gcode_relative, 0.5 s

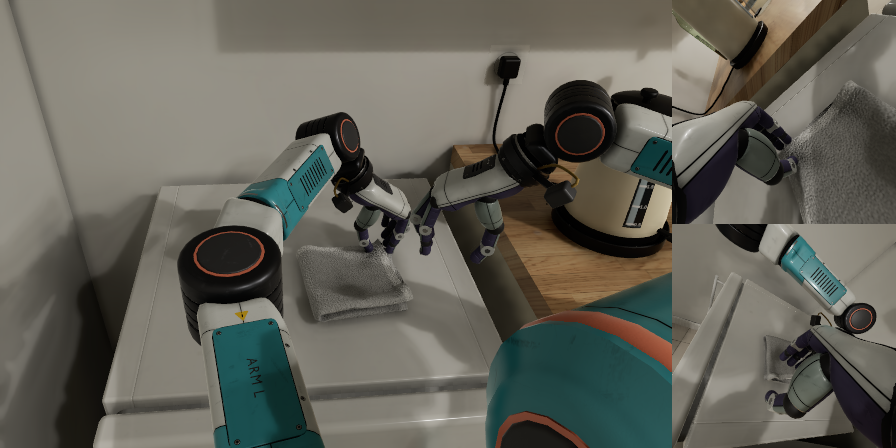R 534 0 157, 0 0 -100, 39 92 0, 50, tips 15 15 122, 21 80 123, 4 80 123, -13 80 120, -28 82 106. L 705 56 34, 8 8 -99, -9 99 7, 19, tips 15 -31 122, 21 -65 123, 4 -65 123, -12 -65 120, -28 -67 108. Camera -15 226 603, 80 -11 -58, -11 -99 3

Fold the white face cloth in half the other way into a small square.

T1 G91 G1 X0.0 Y0.0 Z0.0 A0.0 B0.0 C0.0 S50.2
T2 G91 G1 X-0.7 Y4.8 Z0.4 A0.0 B0.0 C0.0 S3.9
T2 M100 (thumb) 0.3 -6.3 0.1
T2 M100 (index) 0.0 3.2 -0.9
T2 M100 (middle) 0.0 7.7 0.1
T2 M100 (ring) 0.0 7.0 0.0
T2 M100 (little) -0.2 7.2 0.1
